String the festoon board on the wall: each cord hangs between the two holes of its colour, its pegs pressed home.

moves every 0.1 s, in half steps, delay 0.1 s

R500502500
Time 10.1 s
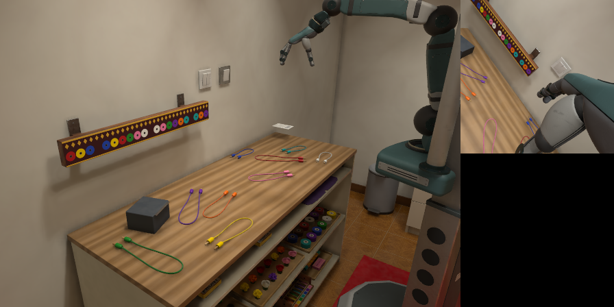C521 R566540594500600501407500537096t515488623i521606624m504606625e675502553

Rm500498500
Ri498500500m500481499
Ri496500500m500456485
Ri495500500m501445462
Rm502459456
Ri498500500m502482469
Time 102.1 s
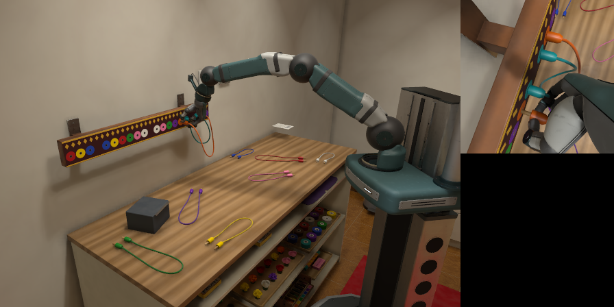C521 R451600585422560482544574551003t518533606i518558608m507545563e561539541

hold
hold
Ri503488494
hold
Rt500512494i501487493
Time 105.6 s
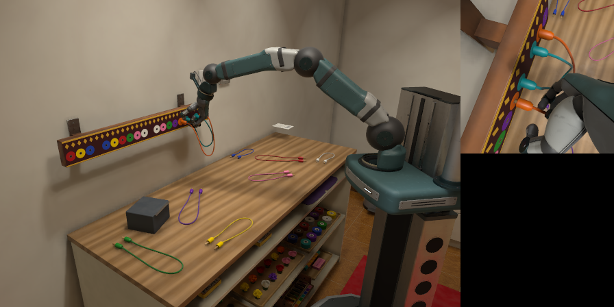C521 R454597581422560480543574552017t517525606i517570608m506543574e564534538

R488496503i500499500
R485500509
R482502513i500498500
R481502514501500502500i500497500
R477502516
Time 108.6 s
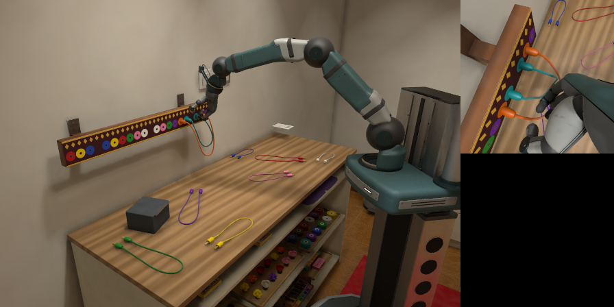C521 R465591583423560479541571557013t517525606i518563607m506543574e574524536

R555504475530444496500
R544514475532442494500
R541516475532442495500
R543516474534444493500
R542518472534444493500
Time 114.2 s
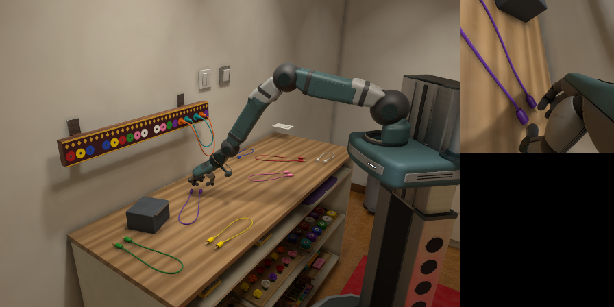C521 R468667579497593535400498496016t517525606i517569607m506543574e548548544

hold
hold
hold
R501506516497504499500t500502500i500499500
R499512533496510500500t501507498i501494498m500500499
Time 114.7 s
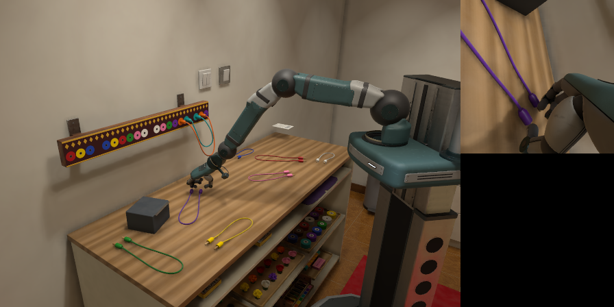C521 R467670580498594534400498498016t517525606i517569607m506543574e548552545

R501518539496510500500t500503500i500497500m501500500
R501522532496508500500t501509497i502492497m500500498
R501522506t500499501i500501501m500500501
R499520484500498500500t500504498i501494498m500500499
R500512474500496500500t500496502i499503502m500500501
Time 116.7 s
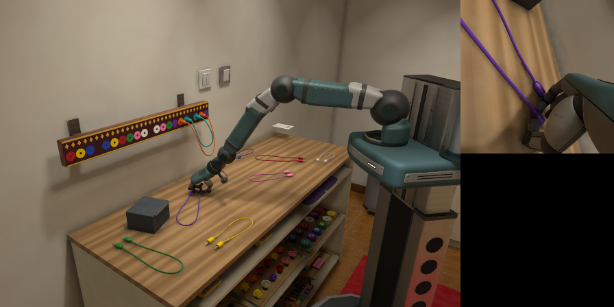C521 R467676579499595531400499502004t518533607i518561608m506543574e547557545

Rt501508495i502490495
Ri502492496m500500497
Rt501509497i502491496m500500497
Ri502490496m500500497
Rt501509497i501490496m500500497
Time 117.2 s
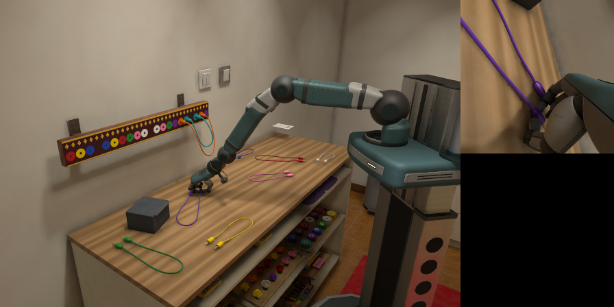C521 R467676579499595531400499502002t518534605i519559607m506543570e547557545

Ri501490495m500500497
hold
Rm500500497
R500486500
R498460501
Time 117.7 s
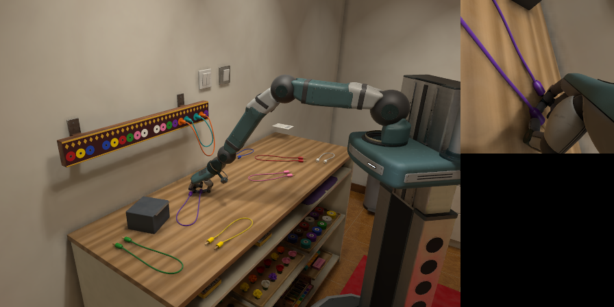C521 R467676579499595531400499502002t518534606i519559608m506543566e547557545

R508430498m500501498
R526406489
R544390480
R555384475
R563386473
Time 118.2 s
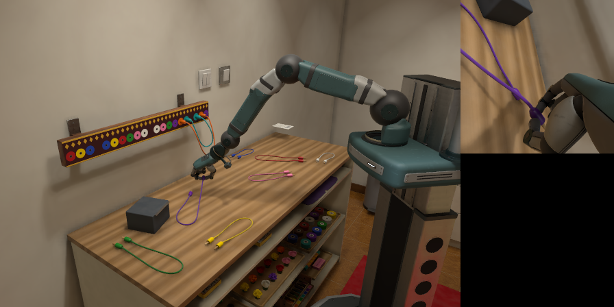C521 R472656577499595531400498502003t518534606i519559608m506544563e551536543

R566388474
R568388472
R568386472
R568386472
R566386474
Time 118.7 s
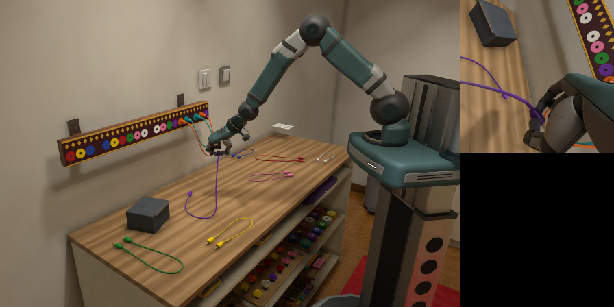C521 R489625570498595531400498501003t518534606i519559608m506544563e569506535

R548382480
R523374491
R503368501
R494366506
R482372513
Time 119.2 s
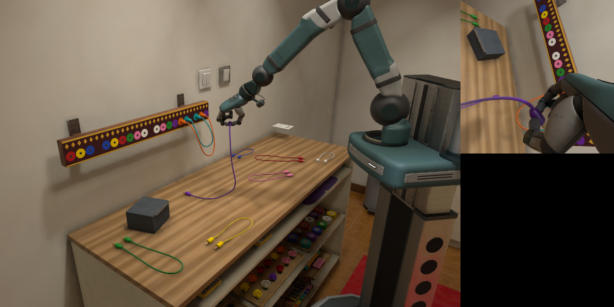C521 R499588566499595531400498501003t518534606i519559608m506544563e596487524

R463386528500502500500
R444398542500504500500
R429406553
R428410554500504500500
R433412551
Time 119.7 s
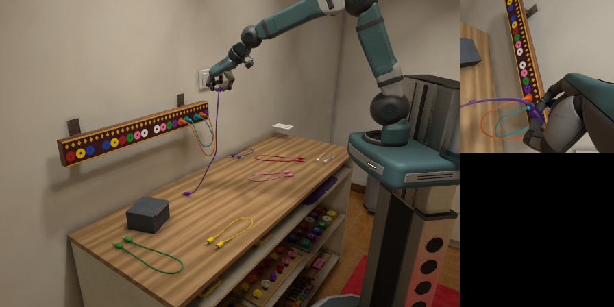C521 R488561573500595531400499503003t518534606i519559608m506544563e595488525

R450420538501502502500
R477428519
R494448506
R503474501
hold
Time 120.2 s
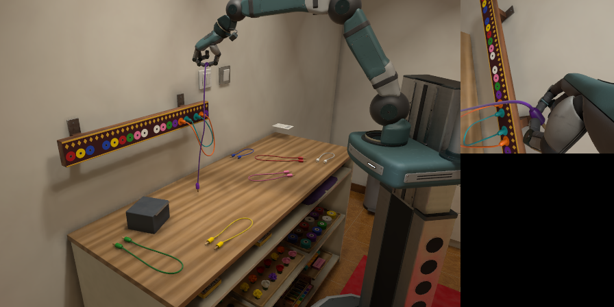C521 R477541581500595531400499505003t518534606i519559608m506544563e586492530

hold
hold
R500502500
hold
hold
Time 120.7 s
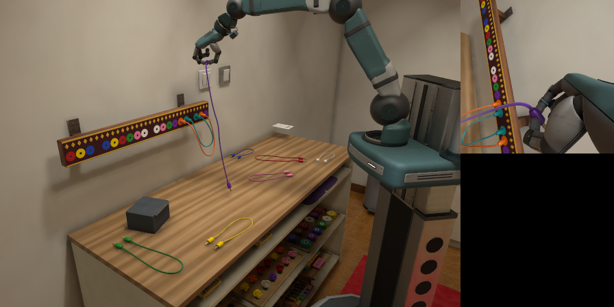C521 R478540581500595531400498505003t518534606i519559608m506544563e587492530

R518518510500504500500
R541534524500508500500
R569540540500512500500
R589540553500516500500
R604532563500520500500
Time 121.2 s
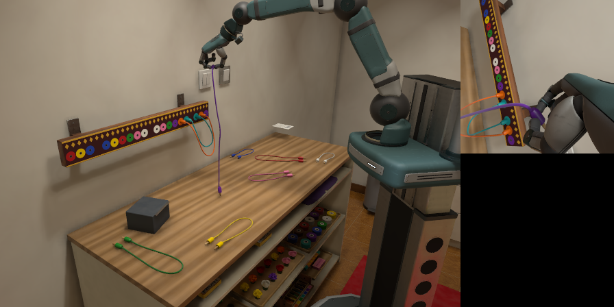C521 R485546586502595531401498510003t518534606i519559608m506544563e592489529

R609528567499522498500
R609540567499522498500
R603558564500522500500
R590582555500518500500
R578600543501516497500
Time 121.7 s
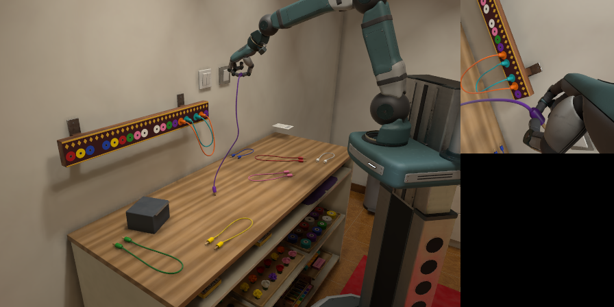C521 R515558604507595530405498531003t518534606i519559608m506544563e606485529

R571612520499512498500
R566616497500508500500
R563620485502506499500
R560620479500504500500
R554620474500504500500
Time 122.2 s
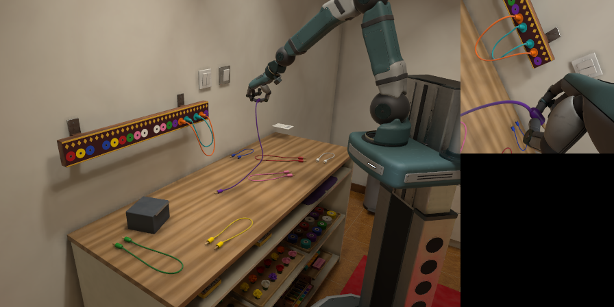C521 R532585605510595529408498539003t518534606i519559608m506544563e606485531

R551622469
R546620464499502498500
R545620463
R545622463500502500500
R546622464t502509497i502490494m500501500
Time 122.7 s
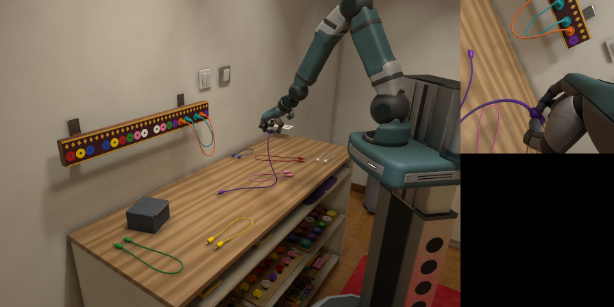C521 R545617597512595528409499541003t518534606i519559608m506544563e597491541

R546622464500502500500
R544622464500502500500
R542624462500502500500
R541622463500502500500
R535614474500502500500
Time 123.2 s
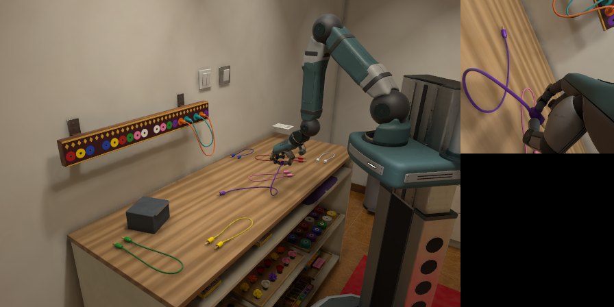C521 R557650587512595528410499543003t518534606i520559608m506545563e581512560

R530606484500504500500
R522584494
R513560499500502500500
R506532501500502500500
R503512501
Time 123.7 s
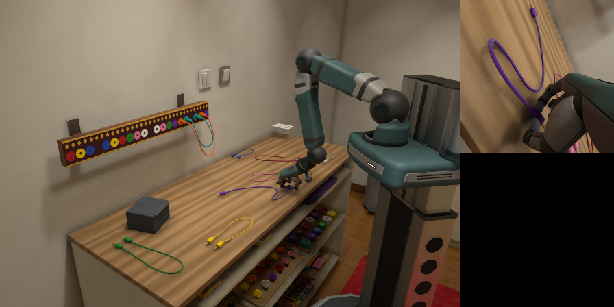C521 R564674583513595528411499545003t518534606i520559608m506545563e572538573

hold
hold
Rt501507497i500491494
R498502501t501502499i500497498
Rt500499500i500501500
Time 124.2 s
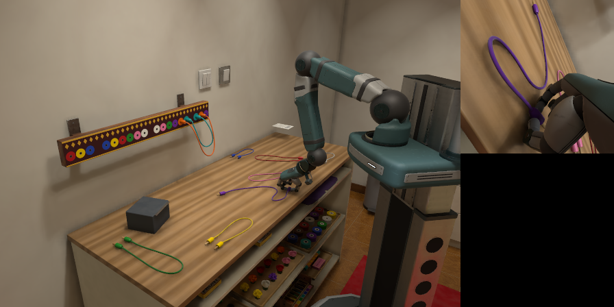C521 R564676583513595528411499546003t518533606i520559607m506545563e572539573

Rt500497501i501503500
R500498500t499495501i500505500
R500494500t499491501i499509500m500499505
Rt499494500i498507500m500499506
Rt499497499i497504500m500500506
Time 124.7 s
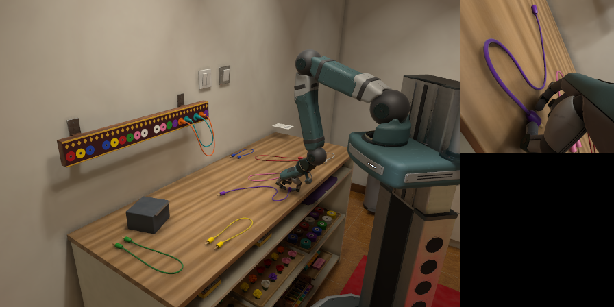C521 R564675583513595528411499546015t518526608i520567608m506544566e572538573

Rm500500506
Rt500501499i499500500m500499505
Rm500499504
hold
hold
